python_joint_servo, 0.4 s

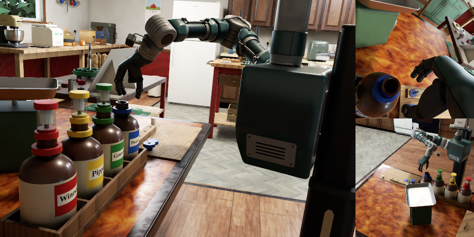R joints 120 35 -102 113 77 -83 84, 523 -48 1006, 0 -3 -100, 99 -11 0, 53, tips 15 13 124, 24 81 125, 6 81 125, -10 40 66, -22 39 59. Torso joints 576. Base. Camera -111 764 1202, 47 -84 -25, -86 -50 7
arm.servo_j([2.088, 0.616, -1.779, 1.974, 1.347, -1.448, 1.464])
arm.gripper.move(0.053)
arm.move_thumb(0.015, 0.013, 0.124)
arm.move_index(0.024, 0.081, 0.125)
arm.move_middle(0.006, 0.081, 0.125)
arm.move_ring(-0.010, 0.040, 0.066)
arm.move_little(-0.022, 0.039, 0.059)
torso.move(0.576)
base.move(0.000, 0.000, 0.000)

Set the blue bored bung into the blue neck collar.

arm.servo_j([2.049, 0.660, -1.846, 2.008, 1.278, -1.557, 1.722])
arm.gripper.move(0.055)
arm.move_thumb(0.015, 0.012, 0.124)
arm.move_index(0.024, 0.082, 0.125)
arm.move_little(-0.021, 0.039, 0.060)
